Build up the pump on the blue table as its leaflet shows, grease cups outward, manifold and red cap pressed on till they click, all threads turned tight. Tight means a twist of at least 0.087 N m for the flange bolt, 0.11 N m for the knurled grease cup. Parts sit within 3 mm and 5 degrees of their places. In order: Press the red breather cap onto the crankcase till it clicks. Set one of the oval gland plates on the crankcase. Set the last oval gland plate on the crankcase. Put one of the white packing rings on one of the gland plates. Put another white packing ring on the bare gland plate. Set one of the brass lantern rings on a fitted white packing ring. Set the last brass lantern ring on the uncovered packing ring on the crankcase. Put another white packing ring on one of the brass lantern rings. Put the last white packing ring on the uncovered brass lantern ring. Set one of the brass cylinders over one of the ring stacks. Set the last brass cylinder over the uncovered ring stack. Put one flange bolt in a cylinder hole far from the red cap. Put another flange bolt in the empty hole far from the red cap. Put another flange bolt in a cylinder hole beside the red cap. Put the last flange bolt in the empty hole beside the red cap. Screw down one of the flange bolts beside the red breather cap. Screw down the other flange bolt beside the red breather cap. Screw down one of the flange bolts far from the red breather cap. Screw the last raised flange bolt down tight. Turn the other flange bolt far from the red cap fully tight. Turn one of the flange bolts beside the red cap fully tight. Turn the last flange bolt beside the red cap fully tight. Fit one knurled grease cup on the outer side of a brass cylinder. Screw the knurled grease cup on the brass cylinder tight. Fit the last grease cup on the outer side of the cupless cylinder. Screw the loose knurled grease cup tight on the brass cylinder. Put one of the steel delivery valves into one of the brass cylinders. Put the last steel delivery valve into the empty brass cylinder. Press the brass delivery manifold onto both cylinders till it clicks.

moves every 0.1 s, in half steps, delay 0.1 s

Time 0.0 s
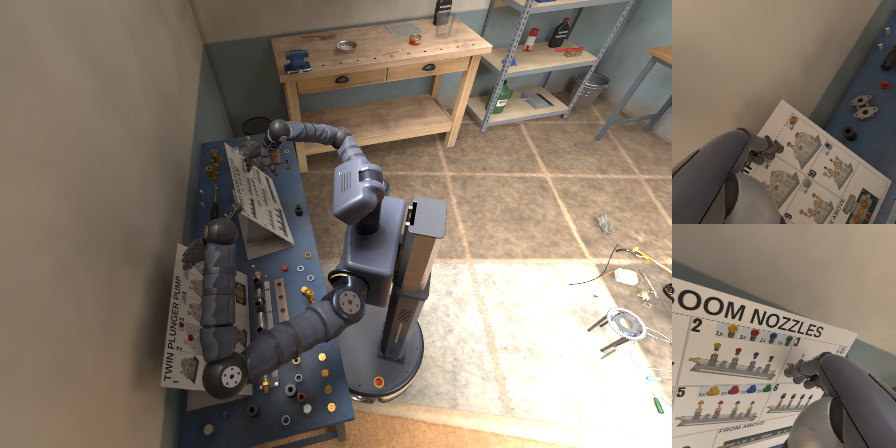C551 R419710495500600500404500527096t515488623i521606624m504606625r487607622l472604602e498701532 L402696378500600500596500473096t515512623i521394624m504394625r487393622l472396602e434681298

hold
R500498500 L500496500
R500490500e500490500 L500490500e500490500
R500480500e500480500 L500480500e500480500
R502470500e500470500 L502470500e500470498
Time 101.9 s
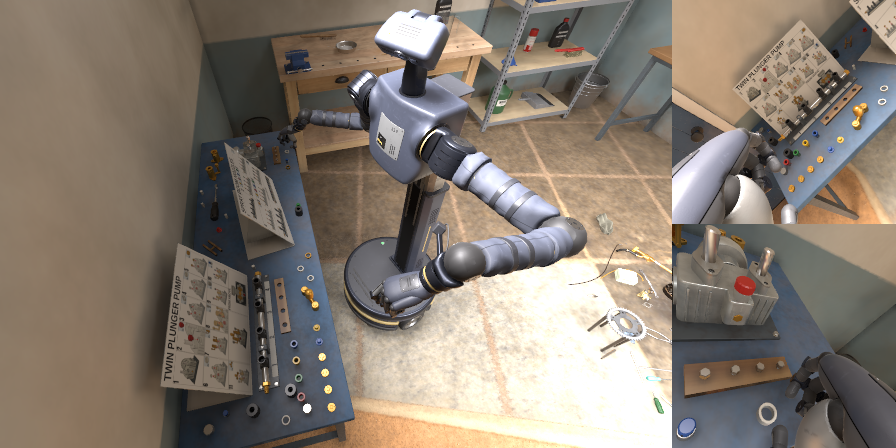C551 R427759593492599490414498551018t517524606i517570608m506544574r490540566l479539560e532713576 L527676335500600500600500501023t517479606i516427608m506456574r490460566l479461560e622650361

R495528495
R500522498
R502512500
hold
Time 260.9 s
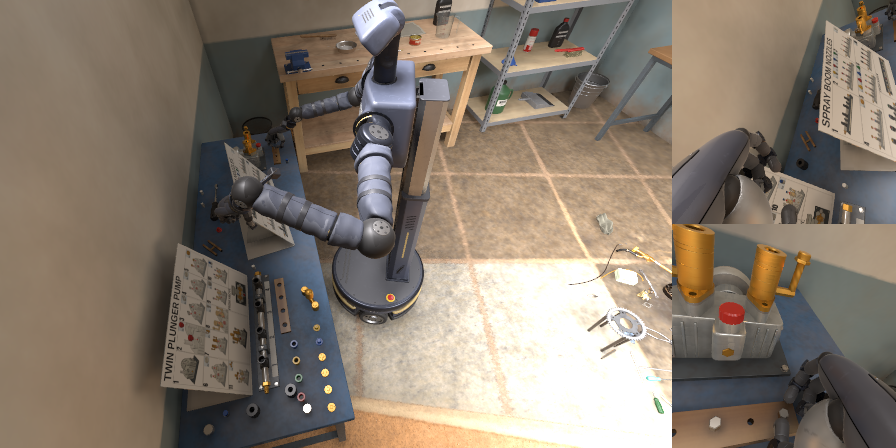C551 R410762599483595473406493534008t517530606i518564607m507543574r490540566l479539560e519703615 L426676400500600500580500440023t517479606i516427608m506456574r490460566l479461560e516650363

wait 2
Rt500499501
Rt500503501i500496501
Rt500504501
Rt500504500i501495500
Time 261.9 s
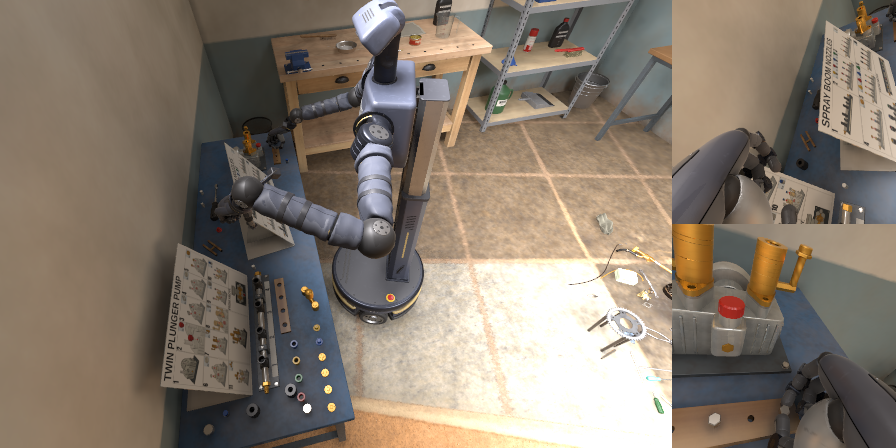C551 R410763599483595473406493534000t518535606i519557609m507543574r490540566l479539560e519703615 L426676400500600500580500440023t517479606i516427608m506456574r490460566l479461560e516650363

Rt500502497i501496496m500500497r500500497l500500498
Rt500504497i501495496l501500497
Rt500502499i500498499m500500497r500500497
Rt500502500i500497500m500500497r500500497l501501497
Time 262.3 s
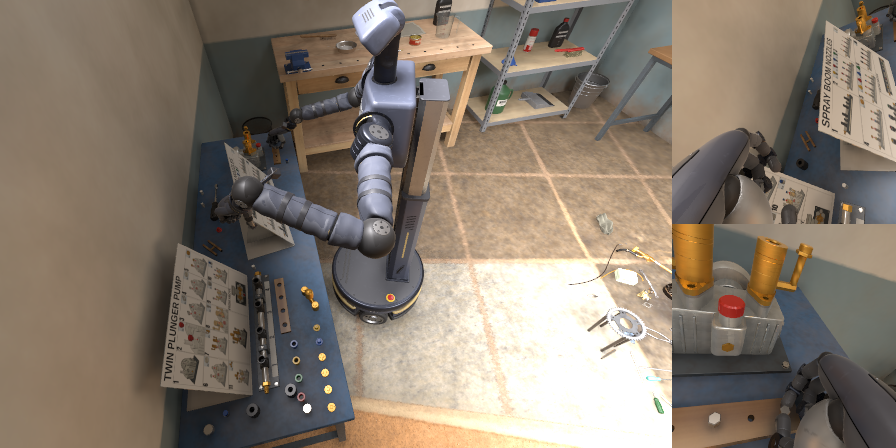C551 R410763599483595473406493534000t518535605i519556607m507543571r490540563l479539557e519703615 L426676400500600500580500440023t517479606i516427608m506456574r490460566l479461560e516650363

Rm500500497r500500497
Rm500500497l500500498
R500498500m500500497r500501498l500501498
R500482500
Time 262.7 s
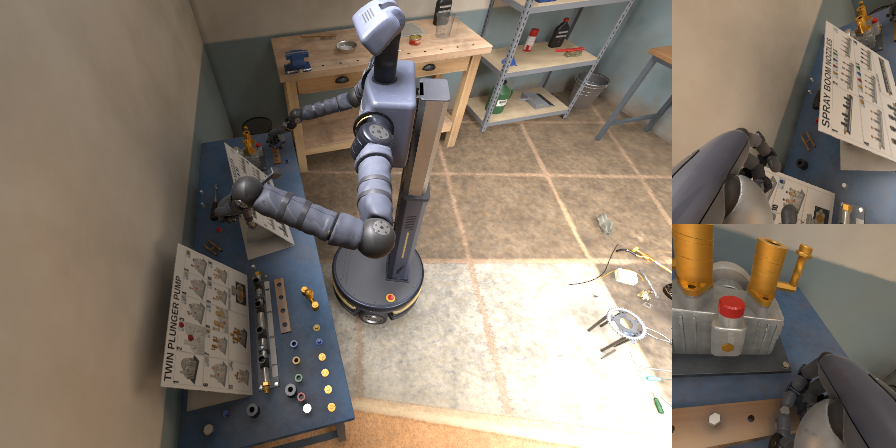C551 R410763599483595473406493534000t518535606i519556608m507543567r490540560l479540555e519703615 L426676400500600500580500440023t517479606i516427608m506456574r490460566l479461560e516650363

R500466500
R500464500
R500470500
R500484500
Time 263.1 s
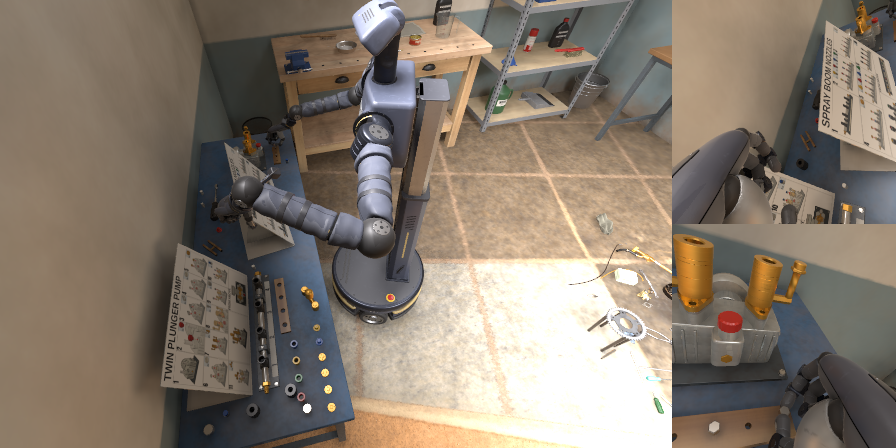C551 R410757599483595473406493535000t518535606i519556608m507543566r490541559l479541553e520701617 L426676400500600500580500440023t517479606i516427608m506456574r490460566l479461560e516650363

R500494500
hold
hold
R493492497500512500500
R486482493500526500500
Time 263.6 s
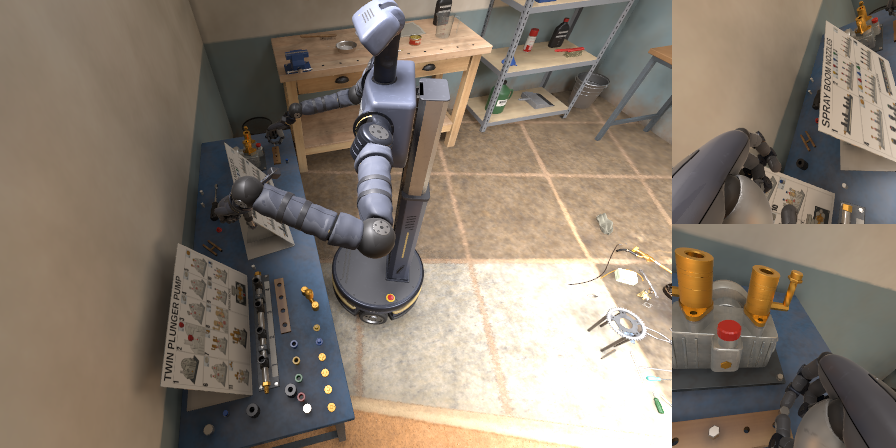C551 R410755599483595473407493535000t518535606i519556608m507543566r490541559l479541553e520702616 L426676400500600500580500440023t517479606i516427608m506456574r490460566l479461560e516650363

R474472485500542500500i501497498m500501500r499501499e478532462
R468464482502558498500e462538445
R461454477502568500500t501504498i501496497m500501499l500500499
R458450476500574500500r500501498
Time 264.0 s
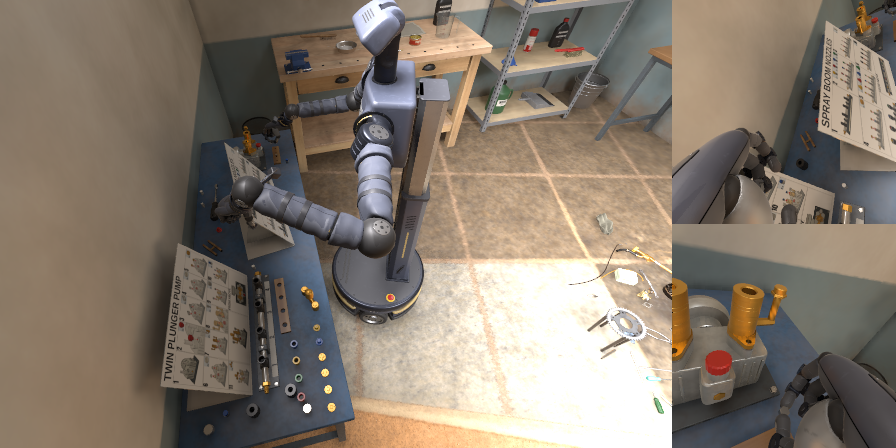C551 R404749596475595481424494565000t518535606i519556608m507544566r490542559l479541553e512709605 L426676400500600500580500440023t517479606i516427608m506456574r490460566l479461560e516650363

R458452476500574500500t501505498i501495497m500500498l500500498
R459454478502570500500t501506497
R461460479502564500500i501494497m500500498r500501499l500501499
R465466481502556500500
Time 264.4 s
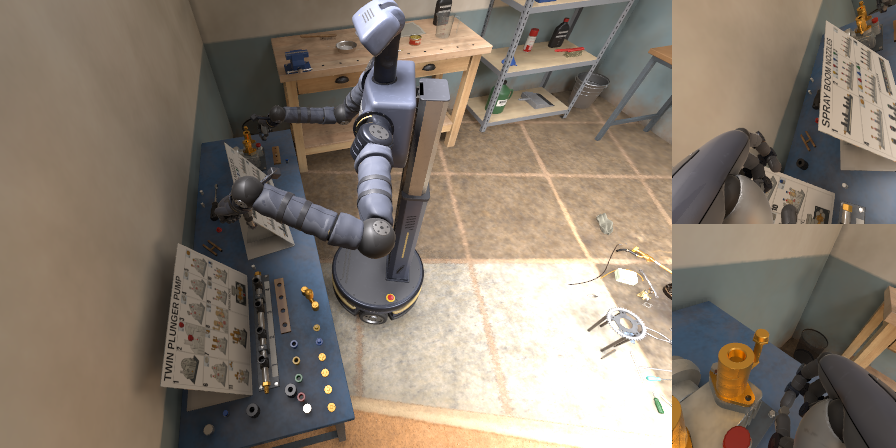C551 R395739592468595495466493594000t518535605i519555607m507544564r490542557l478541551e495711587 L426676400500600500580500440023t517479606i516427608m506456574r490460566l479461560e516650363

R472474483502544500500t501507498i501493497e432472447
R477484486502534500500t501505498i501494497r500500499
R484500493502522500500t500503499i500496498
R489512496500510500500i500497498m500500501r500500501
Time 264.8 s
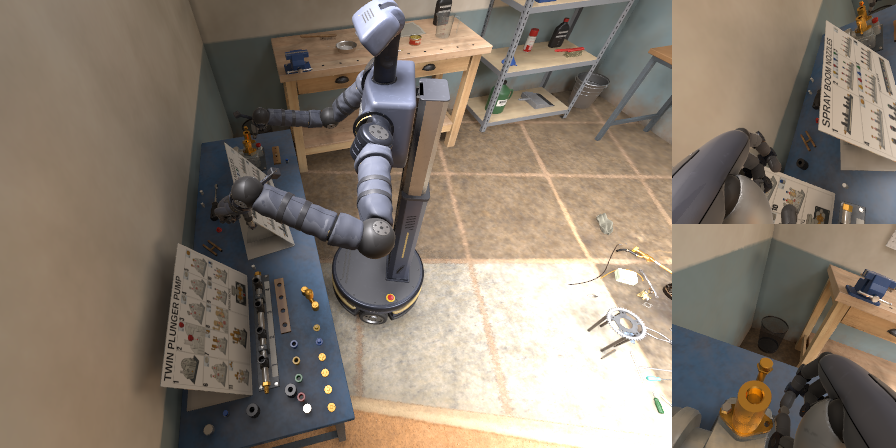C551 R390735589469595506496493600000t518535606i519555608m507545563r490543556l478542551e483706578 L426676400500600500580500440023t517479606i516427608m506456574r490460566l479461560e516650363

Rt500503499m500500502r500499502l501499501
R498502500l501499502
R500500500500500500500m500500502
hold
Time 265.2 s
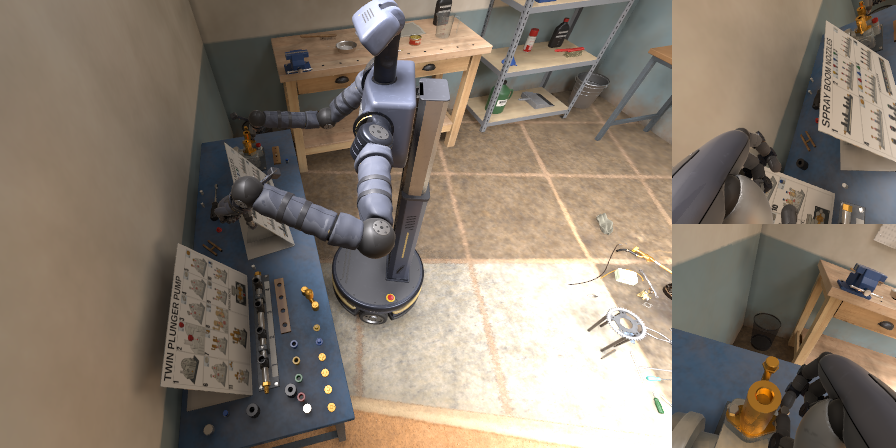C551 R389736589469595506498493600000t518535606i519556608m507545564r490542558l479541553e482706577 L426676400500600500580500440023t517479606i516427608m506456574r490460566l479461560e516650363

R500502500
R498508500t501504498i501496498
R498516500m500500499l500500499
R498514498r500501499
